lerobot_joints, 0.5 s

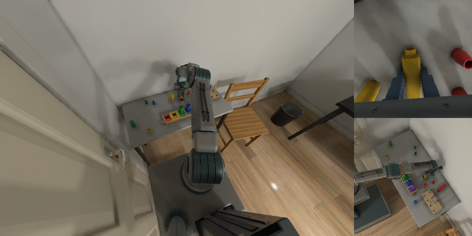R joints 21 72 17 55 -20 60 6, 701 -152 18, -8 2 -100, -18 -98 0, 25. Torso joints 595. Base. Head -19 55. Camera -8 127 775, 54 -18 -82, -32 -95 0
{"j1.pos": 21.1, "j2.pos": 71.8, "j3.pos": 17.5, "j4.pos": 55.3, "j5.pos": -19.6, "j6.pos": 59.9, "j7.pos": 6.3, "grip.pos": 23, "t1.pos": 594.8, "forward.pos": 0.0, "left.pos": 0.0, "turn_left.pos": 0.0, "pan.pos": -18.9, "tilt.pos": 55.4}

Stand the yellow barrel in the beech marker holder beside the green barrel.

{"j1.pos": 21.8, "j2.pos": 65.6, "j3.pos": 17.3, "j4.pos": 64.5, "j5.pos": -19.8, "j6.pos": 54.1, "j7.pos": 7.9, "grip.pos": 19, "t1.pos": 594.9, "forward.pos": 0.0, "left.pos": 0.0, "turn_left.pos": 0.0, "pan.pos": -18.9, "tilt.pos": 55.4}
